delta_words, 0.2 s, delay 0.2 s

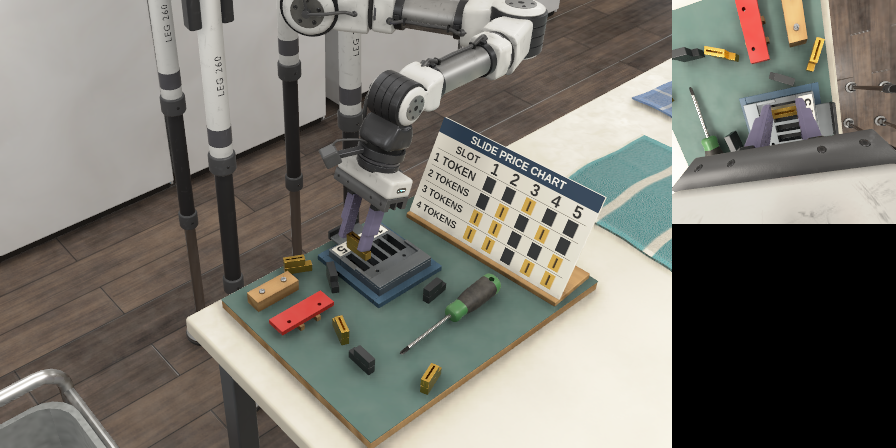R 30 825 989, -25 95 -21, -65 0 76, 33. Camera 915, 0 63 78, 100 0 0

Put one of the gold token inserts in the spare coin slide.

R left 1 down 13 away 2 tipaway 1 close 33
